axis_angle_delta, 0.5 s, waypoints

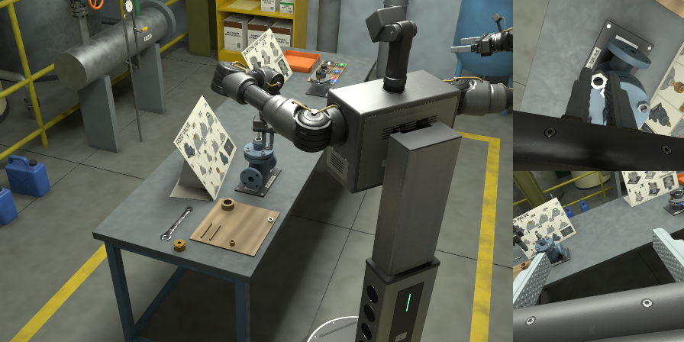R 333 -521 1393, 82 49 -29, 50 -87 -4, 110. L 534 170 1028, 0 0 -100, 56 83 0, 16. Base. Camera -1101 979 2118, 76 -35 -55, -42 -91 0

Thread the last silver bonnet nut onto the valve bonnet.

right position: 0.0 0.0 0.0
left position: 8.7 -5.2 0.1; rotation: -0.01 -0.02 1.00 18.7; gripper: 0.0
base: 0.0 0.0 0.0
